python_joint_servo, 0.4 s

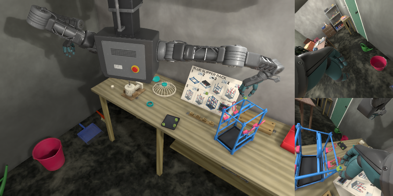R joints 59 111 -92 69 -48 97 30, 132 -720 304, 0 -1 -100, -17 98 -1, 24, tips 15 27 124, 24 66 125, 6 66 125, -10 40 66. L joints 43 144 -54 140 108 -101 166, 113 522 453, -1 1 -100, 95 -30 -1, 26, tips 15 -26 124, 24 -68 126, 6 -67 125, -10 -40 66. Torso joints 515. Base. Camera -968 -420 1078, 74 25 -63, 29 -96 -3
right.servo_j([1.028, 1.940, -1.602, 1.212, -0.840, 1.700, 0.529])
right.gripper.move(0.024)
right.move_thumb(0.015, 0.027, 0.124)
right.move_index(0.024, 0.066, 0.125)
right.move_middle(0.006, 0.066, 0.125)
right.move_ring(-0.010, 0.040, 0.066)
left.servo_j([0.744, 2.521, -0.941, 2.447, 1.883, -1.763, 2.892])
left.gripper.move(0.026)
left.move_thumb(0.015, -0.026, 0.124)
left.move_index(0.024, -0.068, 0.126)
left.move_middle(0.006, -0.067, 0.125)
left.move_ring(-0.010, -0.040, 0.066)
torso.move(0.515)
base.move(0.000, 0.000, 0.000)

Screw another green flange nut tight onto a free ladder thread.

right.servo_j([0.989, 1.920, -1.491, 1.423, -1.308, 1.790, -0.021])
right.move_thumb(0.014, 0.027, 0.124)
right.move_ring(-0.010, 0.040, 0.067)
left.servo_j([0.744, 2.520, -0.944, 2.448, 1.881, -1.760, 2.894])
left.gripper.move(0.027)
left.move_thumb(0.015, -0.025, 0.124)
left.move_middle(0.006, -0.068, 0.125)
left.move_ring(-0.010, -0.041, 0.065)
torso.move(0.516)
